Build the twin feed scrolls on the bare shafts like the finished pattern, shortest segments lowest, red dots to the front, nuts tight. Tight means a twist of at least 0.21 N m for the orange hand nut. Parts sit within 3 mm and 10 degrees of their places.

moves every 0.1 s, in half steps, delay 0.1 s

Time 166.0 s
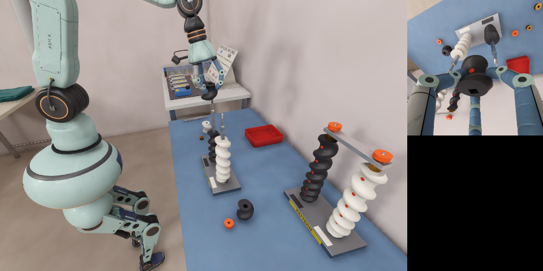C534 R499557406519597487560499580037t500477646i524514646m477514646e403470407

R500500500
hold
R501500502
R502502511500500496500
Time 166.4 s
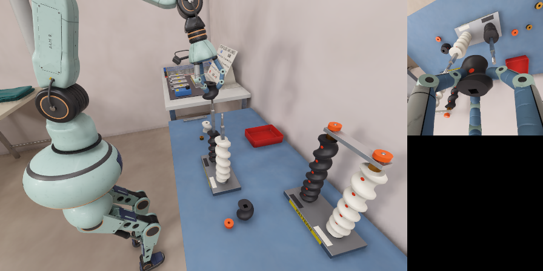C534 R499557406520597487560499580037t500477646i524514646m477514646e403470407

R500504521499500491500
R499508531498502489500
R501510537497502488500
R501514534498502489500
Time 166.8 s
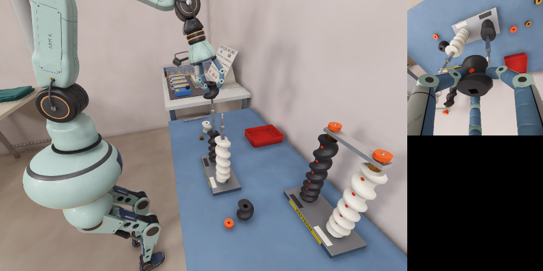C534 R500559411526596486561496579037t500477646i524514646m477514646e401470408

R500516521500500493500
R501520509500500496500
R499524503
R500534500t500508497i487495495
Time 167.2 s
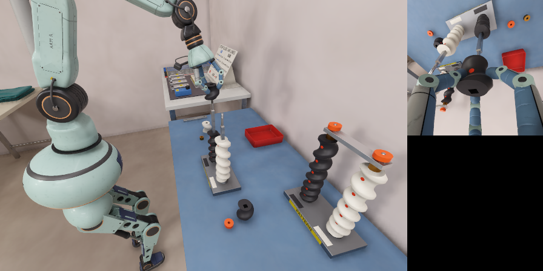C534 R500563415530594485561493579037t500477646i524514646m477514646e402470409

R500542500
R500544500
R499544498
R500538500
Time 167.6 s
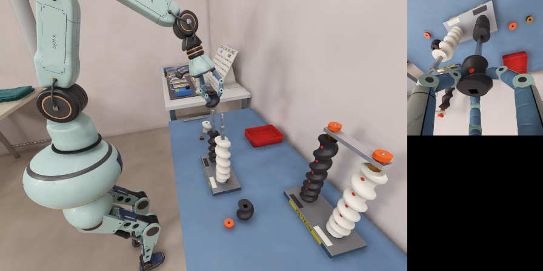C534 R500572415530594485561493579037t500477646i524514646m477514646e405472410

R501536502
R501530502
R503526505t500506498i490496497m510495496
R504522507t500502499i496499499m503498499
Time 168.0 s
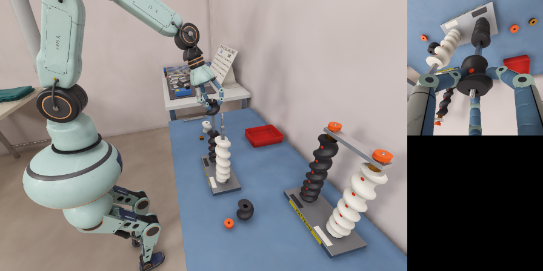C534 R500579415530594484561494579037t500477646i524514646m477514646e409473411

R507520508t500499500i501501500m499501500
R508518509t500498500i502503500m497502500
R508520509t500497499i504504500m495504500
R507518508504500500500t500490499i510507500m491505500
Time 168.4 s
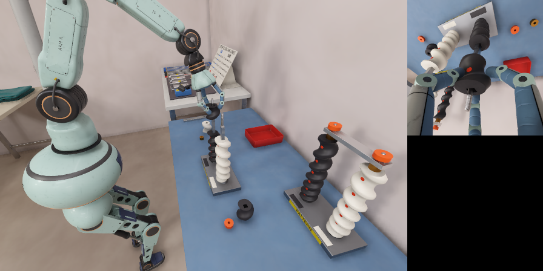C534 R501584416530594484561494579043t500470647i526515646m475514646e412475412

R506514506509498499500t500490499i508504500
R503508501518496499500t500491499i504502500
R498502497527496498500t500494500
R497498495533494497500t500497500i500500501m499501500
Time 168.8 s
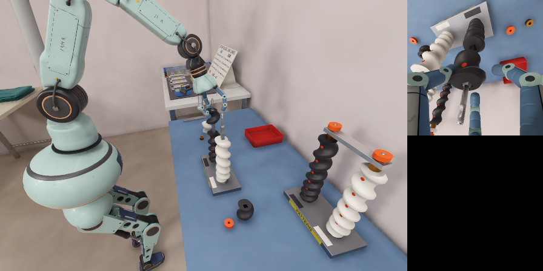C534 R502586417531595494560486579063t500459646i534519646m468519646e412475410

R498496492536494498500t500500501
R499496491536494498500t500502500
R499496491537494497500t500503500
R498500492537494497500t500504500
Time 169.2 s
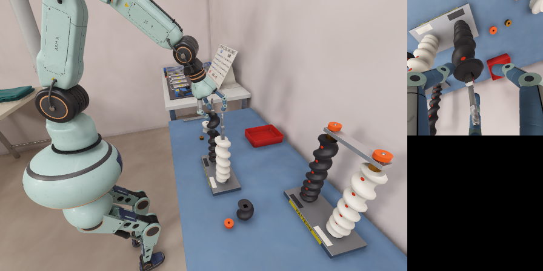C534 R501585416533592519556464575065t500456647i534519647m467519646e411474405

R499502494535494496500t500505500
R500516496529494497500t500505500
R500530496520496498500
R501540497511498498500t500504499
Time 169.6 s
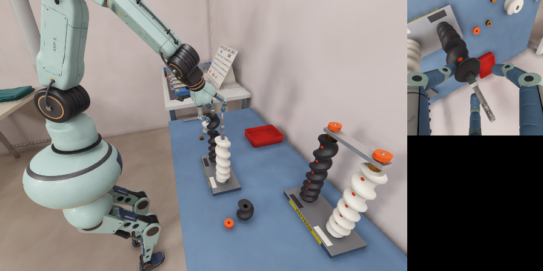C534 R501588415534585541552447567063t500460647i534519647m467519646e416476400

R500540500
R501530502t500504499
R501520502t500503500
hold
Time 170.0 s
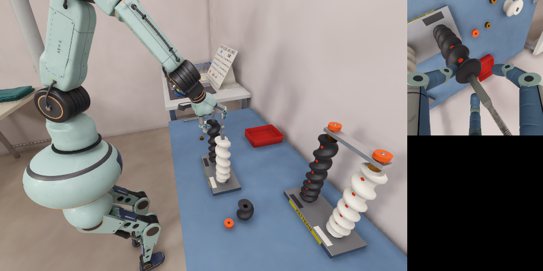C534 R501595414534583544551444565061t500462646i534519647m467519646e421479400

R498502501
hold
Rt500500501
R500500500t500494500i504502500m495503500
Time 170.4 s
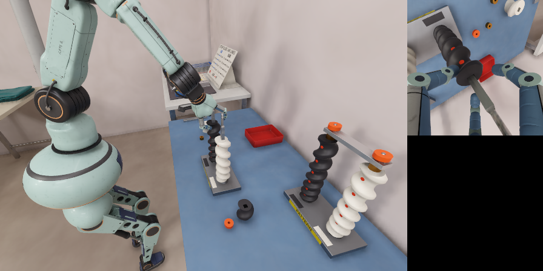C534 R501596415534583544551444566060t500463647i534519647m467519646e421479400

R498498497t500492500i504503500
R497498495
R494496494t500497500
R494496494
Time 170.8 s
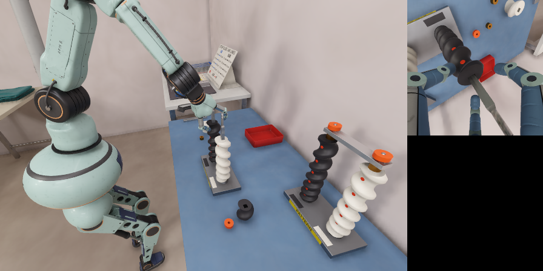C534 R500595414534583544551444566072t500456647i537522647m462522646e420478399

R496496493
R496496493
hold
R499500498
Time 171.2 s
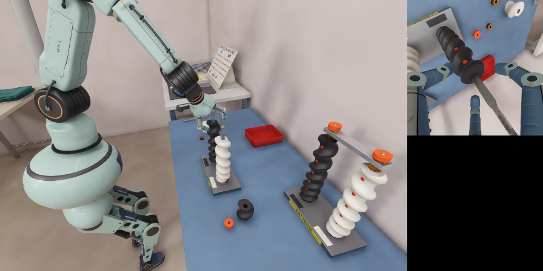C534 R500594412535583544551444565072t500456647i537522647m462522646e419478399

hold
hold
R493484492
R486466480
R476446470
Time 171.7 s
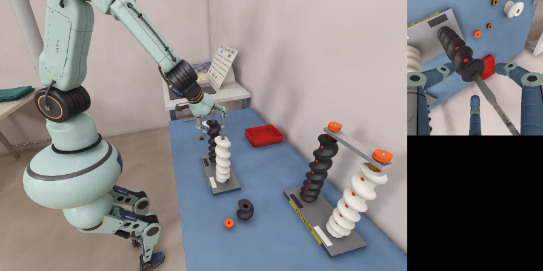C534 R498591411535583544551444565072t500456647i537522647m462522646e416476399

R472430463t500501500i499499500m501499500
R465422460502502503500i500499500
R461422465502506508500
R459436489503514512500
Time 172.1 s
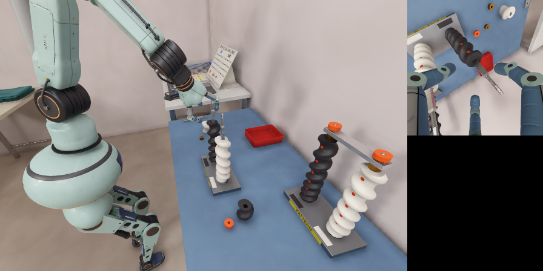C534 R491575403534583544554445564071t500457647i537521647m463521646e403470399

R458454520501522518500
R465486560500526521500
R475516589503528521500
R489538604503530521500
